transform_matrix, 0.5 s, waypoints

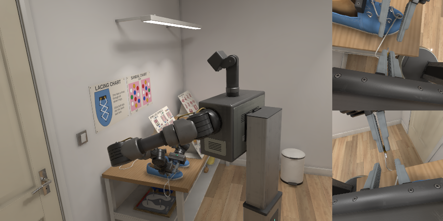R 439 75 89, -20 83 -51, 96 28 8, 32. L 421 127 98, 22 -53 -82, -95 -29 -7, 4. Base. Camera -529 1066 852, 68 -69 -25, -72 -69 -7
right matrix: -0.210 0.956 -0.204 0.439 0.475 0.282 0.833 0.075 0.854 0.077 -0.514 0.089; gripper: 0.032
left matrix: 0.197 -0.955 0.222 0.421 -0.798 -0.288 -0.529 0.127 0.569 -0.073 -0.819 0.098; gripper: 0.004
base: 0.000 0.000 0.000

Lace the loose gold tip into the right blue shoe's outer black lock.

right matrix: -0.206 0.956 -0.207 0.433 0.478 0.283 0.831 0.095 0.854 0.073 -0.516 0.086; gripper: 0.016
left matrix: 0.191 -0.957 0.217 0.421 -0.793 -0.281 -0.541 0.128 0.579 -0.069 -0.812 0.099; gripper: 0.000
